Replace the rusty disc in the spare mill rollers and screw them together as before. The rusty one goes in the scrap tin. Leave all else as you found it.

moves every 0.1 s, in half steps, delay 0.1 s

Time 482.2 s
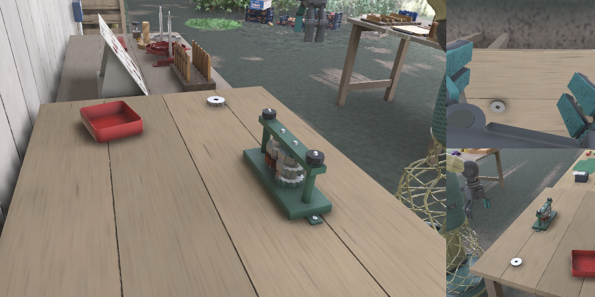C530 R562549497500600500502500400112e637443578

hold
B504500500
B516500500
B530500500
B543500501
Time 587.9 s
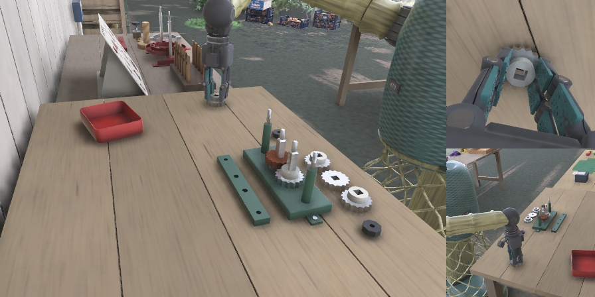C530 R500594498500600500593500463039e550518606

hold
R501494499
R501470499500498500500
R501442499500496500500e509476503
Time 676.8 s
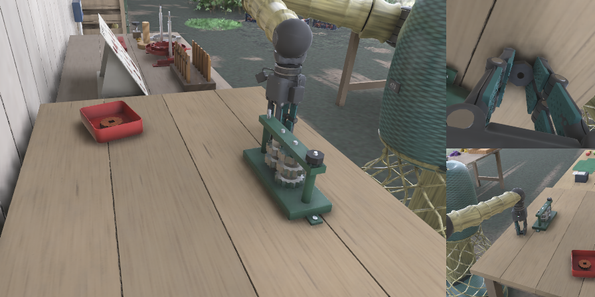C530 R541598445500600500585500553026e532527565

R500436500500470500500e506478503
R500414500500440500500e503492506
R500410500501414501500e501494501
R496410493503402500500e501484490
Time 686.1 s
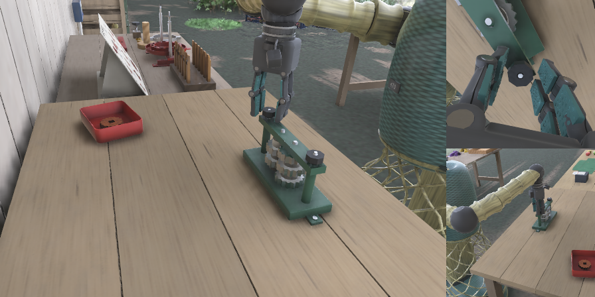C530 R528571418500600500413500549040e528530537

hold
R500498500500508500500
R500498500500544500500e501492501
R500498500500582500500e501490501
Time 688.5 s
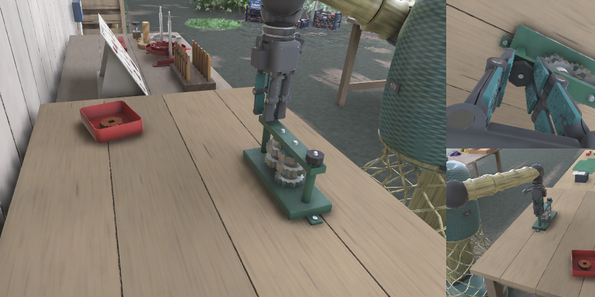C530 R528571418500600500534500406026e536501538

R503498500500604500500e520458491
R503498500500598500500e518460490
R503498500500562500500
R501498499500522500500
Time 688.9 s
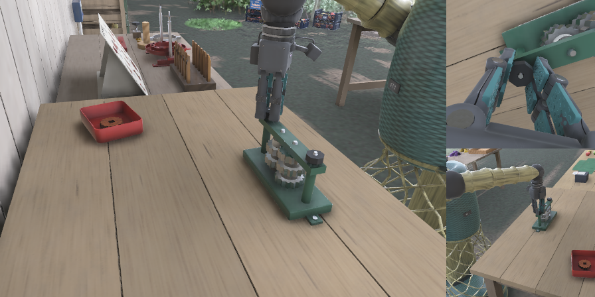C530 R528572418500600500459500409026e540492536

hold
hold
R501498499500500500515
hold
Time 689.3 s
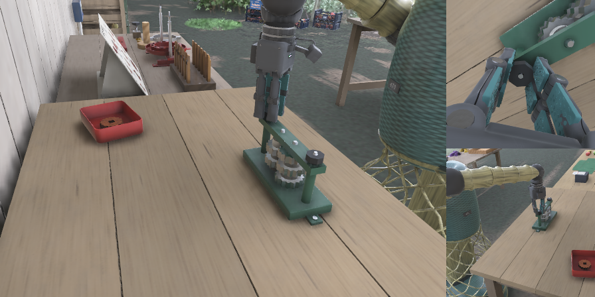C530 R528572418500600500450500413026e540491535

hold
hold
R500500500500476500500
R501500501500434500500e485530508
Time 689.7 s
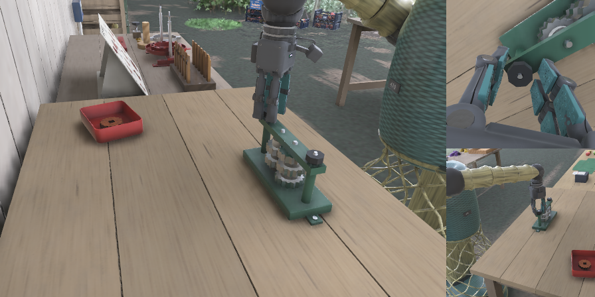C530 R528571417500600500450500413041e540491535

R500500500500404500500e479544511
R500500500500396500500e480544506
R501500499500396500500e482544505
R501500499501396501500e485540505
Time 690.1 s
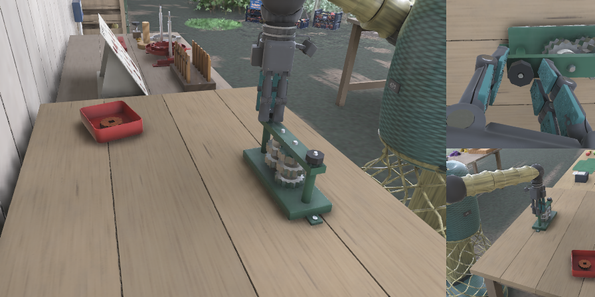C530 R528571418500600500509500400041e537498537

R500500500501396501500e486536503
R500500500500396500500e487536502
R500500500501396499500e489534503
R500500500500396500500e489534500
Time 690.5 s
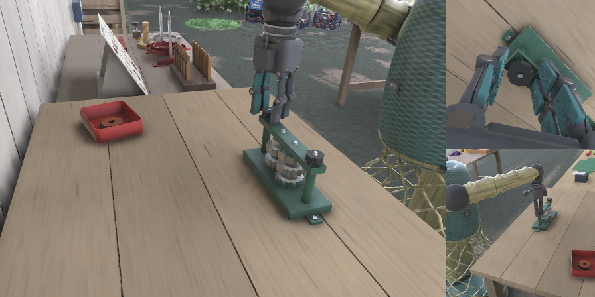C530 R528571418499600500577500436041e534507538

R500500500500394500500e490532502
R500500500501394501500e490534499
R500500500501396501500
R500500500500396500500e493526499
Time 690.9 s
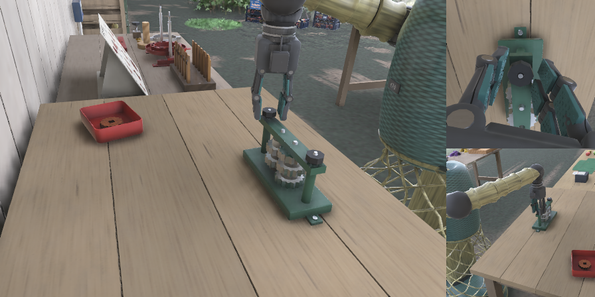C530 R528571418500600500600500500041e531514538

R501500501500396500500e493528499
R500500500500396500500e493530499
R500500500501396501500e494524497
R501500499500396500500e494526497
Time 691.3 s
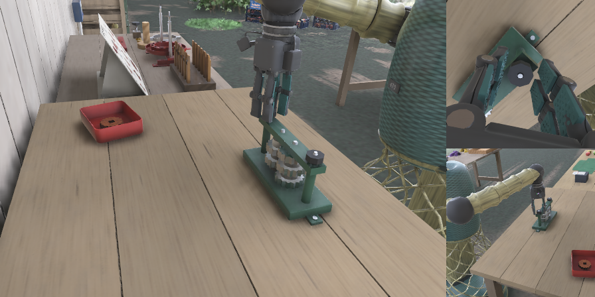C530 R528571418500600500564500577041e530520538

R501500499500394500500e494526497
R500500500500394500500e496522496
R500500500501396501500e496522496
R500500500501396501500e496524499
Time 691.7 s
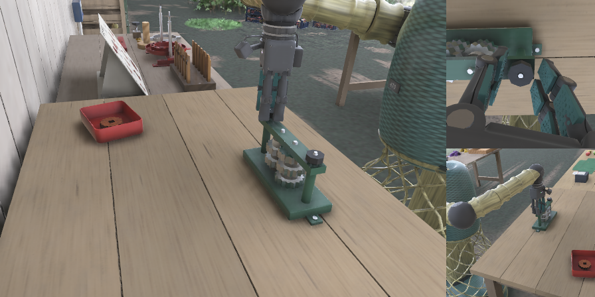C530 R528571418500600500500500600041e529525538

R500500500500396500500
R500502500501396499500e497518497
R500500500500418500500
R501500499500460500500
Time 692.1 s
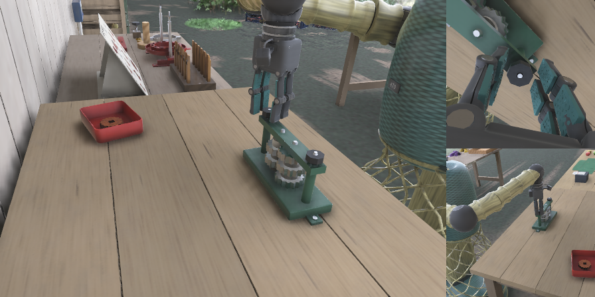C530 R528571418500600500423500564041e528529537

hold
hold
R500500500
R500500500500500500460
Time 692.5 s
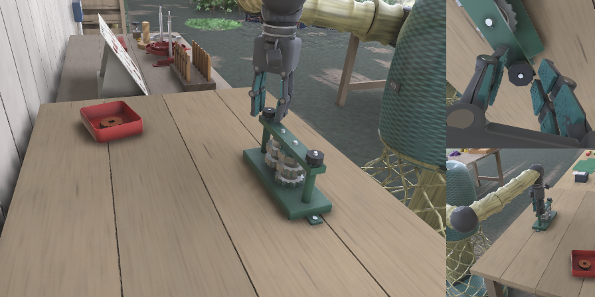C530 R528571417500600500413500549041e528530537

R500500500500500500460
R500500500500500500460
R500500500
hold
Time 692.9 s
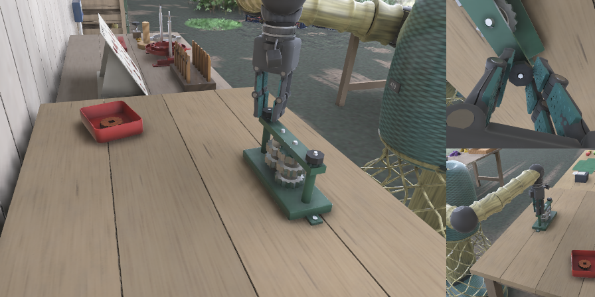C530 R528571418500600500413500549026e528530537

hold
R500500500500524500500e500502500
R500500500500566500500e501494501
R500500500500594500500e503482503
R500500500500604500500e503480503
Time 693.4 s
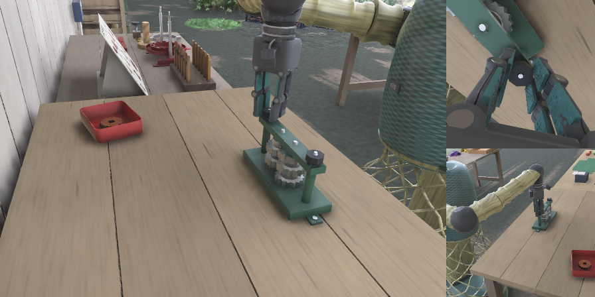C530 R528571418500600500421500561026e528529537

R500500500500606500500e503482503
R500500500500606500500e504478501
R500500500500606500500e504478501
R500500500500604500500e504478501
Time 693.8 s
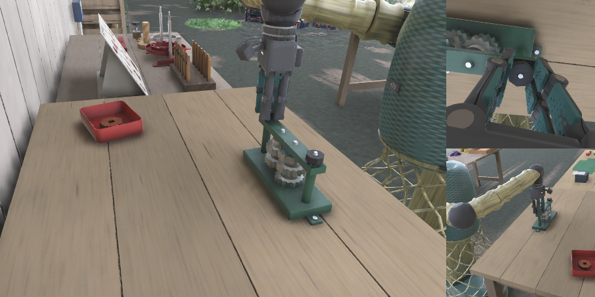C530 R528571418500600500496500600026e529525538

R500500500500604500500e506474500
R500500500500606500500e506474503
R500500500500606500500e506476503
R500500500500606500500e507472501
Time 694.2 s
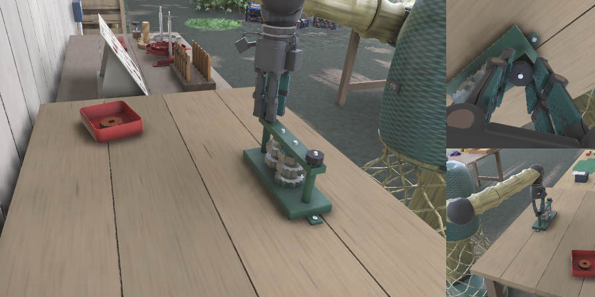C530 R528571418500600500568500574026e530519538

R500498500500606500500e507472501
R501498499500604500500e507472501
R501498499500604500500e508470500
R501498499500606500500e510468501
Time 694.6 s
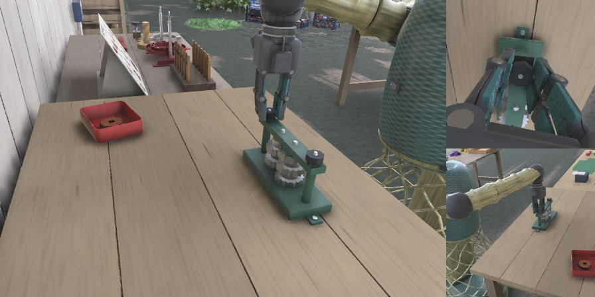C530 R528571418500600500600500504026e532514538

R501498499500606500500e511466500
R501498499500606500500e511466500
R501498499500606500500e513464498
R501498499500604500500e514462497
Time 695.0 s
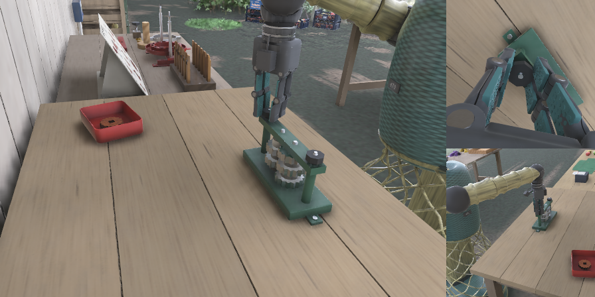C530 R528571418500600500573500431026e534507538

R501498499500604500500e515462495
R501498499500606500500e515462495
R501498499500606500500e517460494
R501498499500604500500e520456491
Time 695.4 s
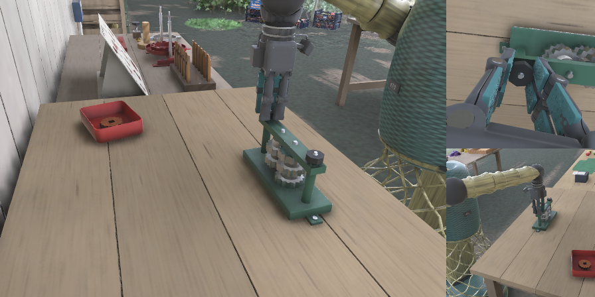C530 R528571418500600500503500400026e537498537

R501498499500604500500e522454491
R501498499500606500500e524454489
R501498499500582500500
R501498499501540501500e510482495
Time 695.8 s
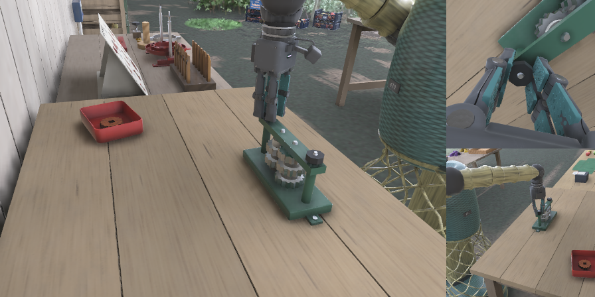C530 R528571418500600500431500428026e542489535

hold
hold
R501498499500500500516
hold
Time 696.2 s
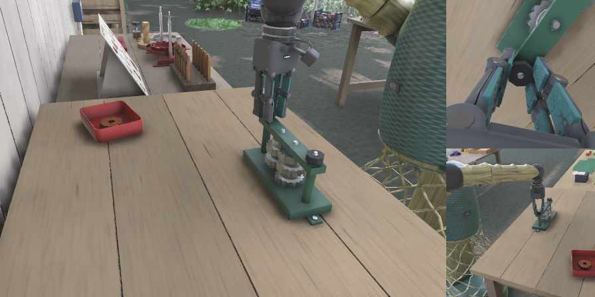C530 R528571418500600500419500441026e543487534

hold
hold
R501500501500492500500
R500500500500456500500e490518505
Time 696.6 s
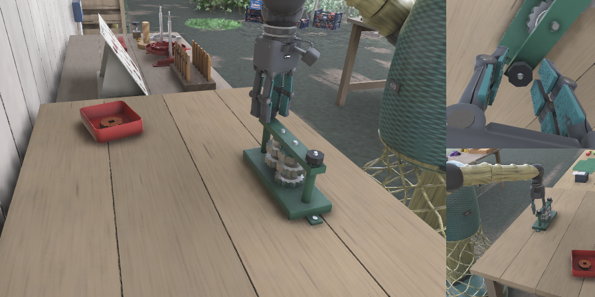C530 R528571417500600500419500441042e543487534

R500500500500416500500e480538509
R499502501500398500500e478544512
R499500501500396500500e479544511
R500500500500396500500e479544508
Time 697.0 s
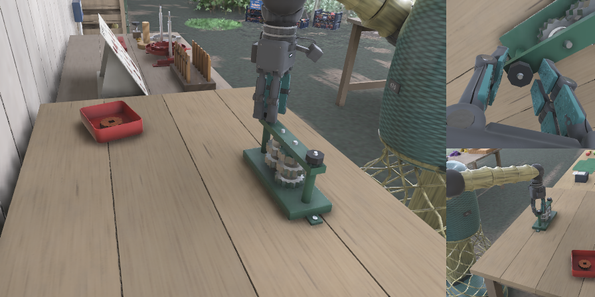C530 R528571418500600500459500409042e539493536

R501500499501396501500e482542505
R500500500501396501500e485540505
R500500500500396500500
R500500500500396500500e486536503
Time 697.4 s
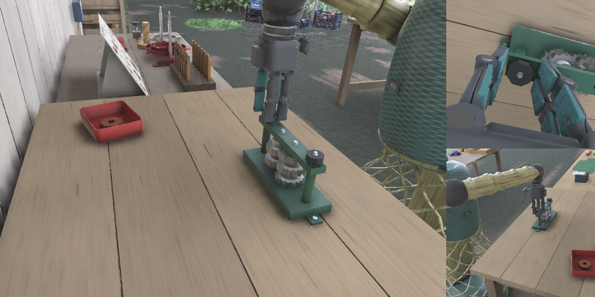C530 R528571418499600500535501406042e535502537

R500500500500396500500e486538503
R500502500500394500500e487538502
R500500500501394501500e490534499
R501500499501396501500e492528500
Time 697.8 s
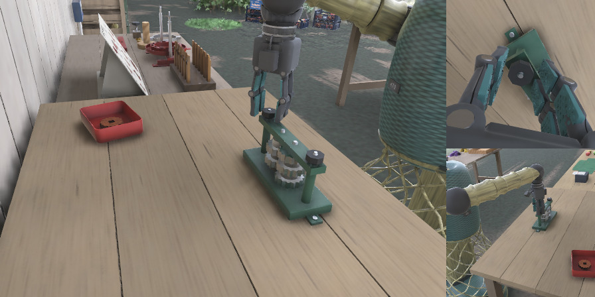C530 R528571418500600500591500459042e533510538

R501500499501396499500e491528497
R500500500501396499500e492530500
R499502501500396500500e493528502
R500500500500396500500e493530502
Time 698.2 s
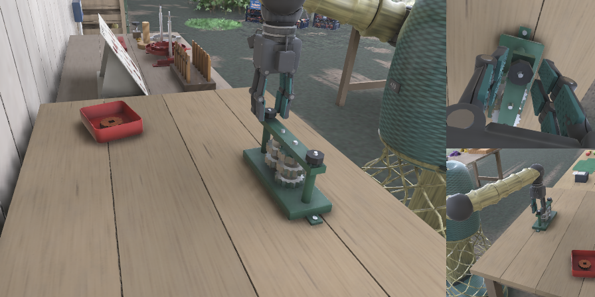C530 R528571418500600501594500535042e531516538

R501498499500396500500e494526497
R501500499500396500500e494526497
R500500500501394501500e494526500
R500500500501394501500
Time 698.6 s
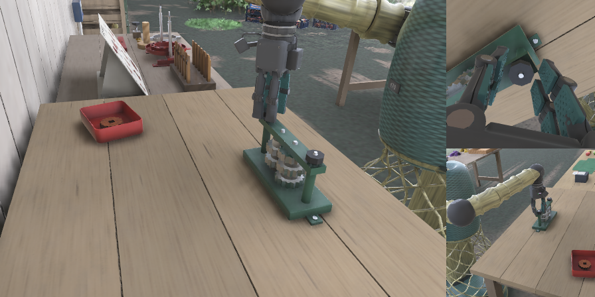C530 R528571417500600500541500591042e529522538

R501500499500396500500e496522499
R500500500500396500500e496526499
R499502501500396500500e497520497
R500500500500396500500e497518497
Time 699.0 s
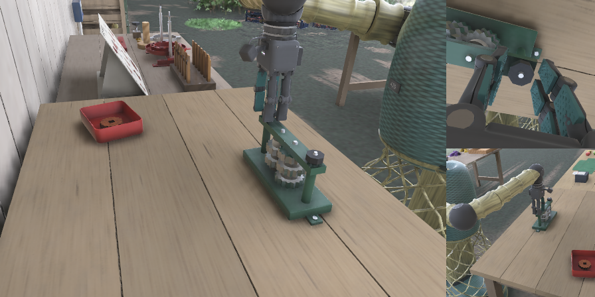C530 R528571418500600500465500594042e529527538

R503500500500396500500e497518497
R501500499500396500500e497518497
R500500500500402500500e497518497
R500500500501438501500
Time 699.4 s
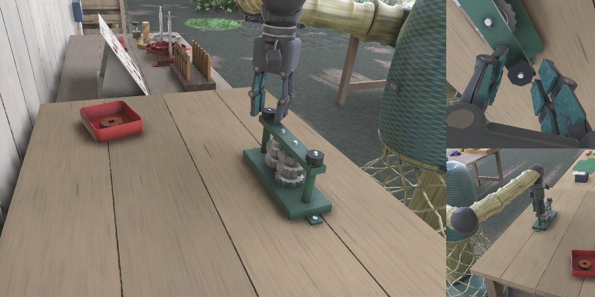C530 R528571418500600500409500542042e528531537

R500500500501478501500
hold
hold
R500500500500500500460
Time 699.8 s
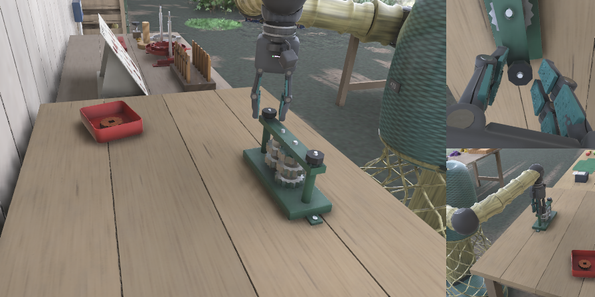C530 R528571418499600500401499515042e528532537

R501500499500500500460
R501500499500500500460
R500500500500500500473
R500500500500508500500
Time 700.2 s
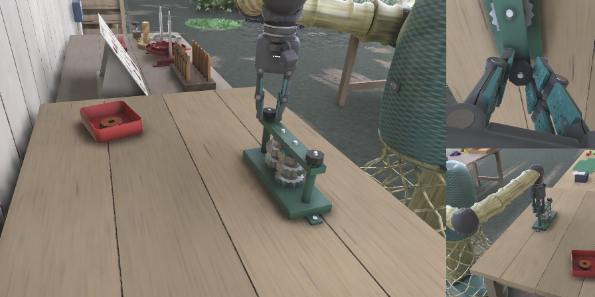C530 R528571417499600500401499515027e528532537

R500500500500544500500e501494501
R500500500500582500500e501492501
R500500500500600500500e501490501
R500500500500604500500
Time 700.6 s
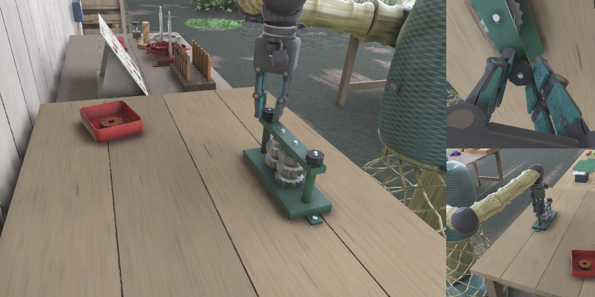C530 R528571417499600501411499545026e528531537

R500500500499606499500e503480506
R500500500499606501500e503484503
R500500500499604501500e503484506
R500500500499604501500e504478504
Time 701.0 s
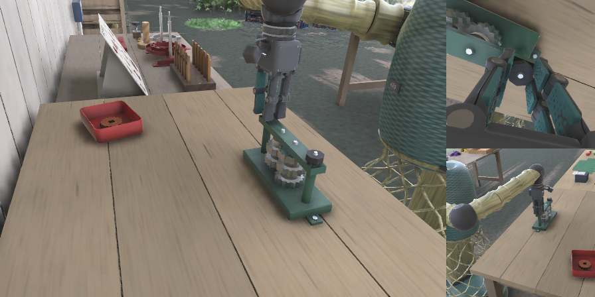C530 R528571417500600501460499591026e529527537

R500500500499606501500e504478504
R500500500499606501500e504478504
R500500500499604501500e504478504
R500500500499604501500e506474505
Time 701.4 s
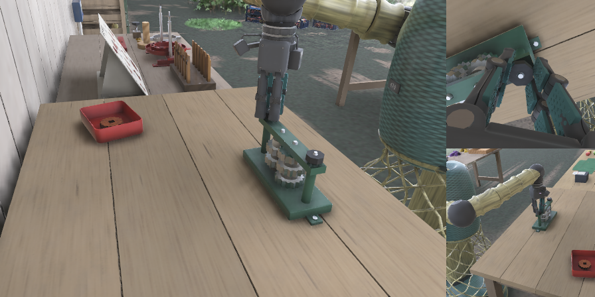C530 R528571418500600501545499589026e530522538

R500500500499604501500e507472504
R500500500499604501500e507472504
R500500500499606501500e507472504
R501500499499606501500e509468503
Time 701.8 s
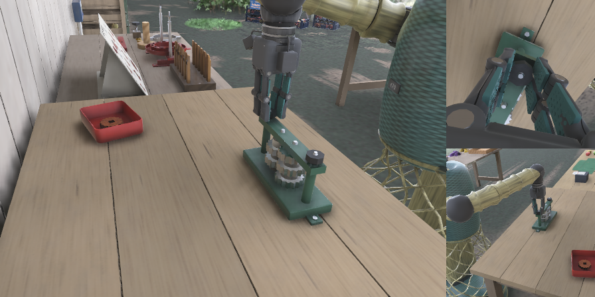C530 R528571418500600501595499532026e531517538

R501500499499604501500e508470500
R501498499500604503500e510468501
R501498499500604503500e511466500
R501498499500606503500e513462498
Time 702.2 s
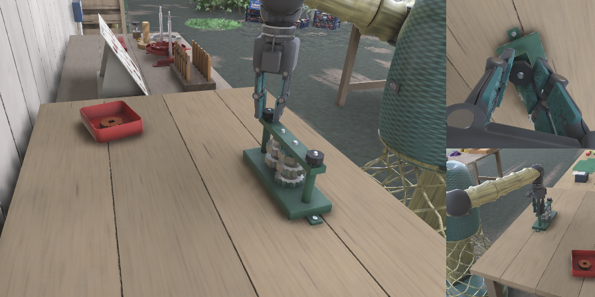C530 R528571418501600500589500455026e533510538

R501498499500606503500e514460497
R501498499501604501500
R501498499501604501500e517458494
R501498499501604501500e515462492
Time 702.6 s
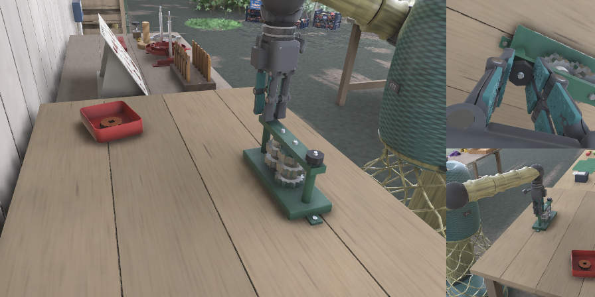C530 R528571418500600500531500405026e536502538

R501498499500604500500e517460491
R501498499500604500500e520456491
R501498499500606500500e522454488
R501498499500598500500e522458488
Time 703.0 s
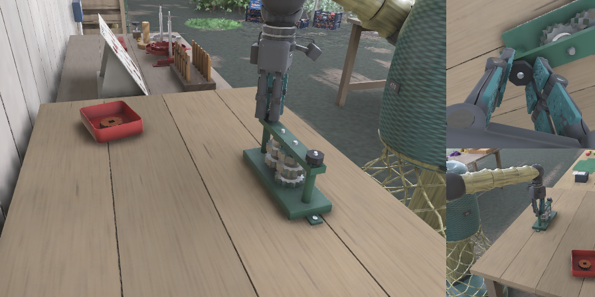C530 R528571418500600500455500411026e539494536

R501498499500562500500
hold
hold
hold
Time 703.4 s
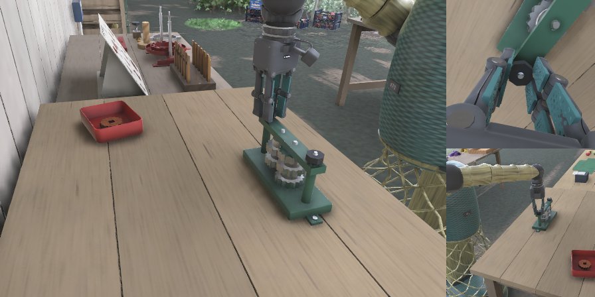C530 R528571418500600500419500441026e542487535

R501498499500500500515
hold
hold
hold
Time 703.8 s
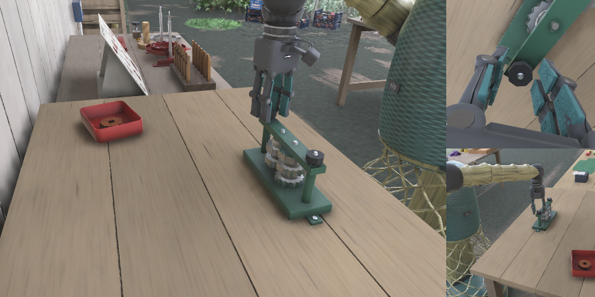C530 R528571417500600500419500441042e542487534

R499500501500476500500e492514503
R500500500500434500500e483532509
R500500500500404500500e478542509
R500500500500396500500e478544509
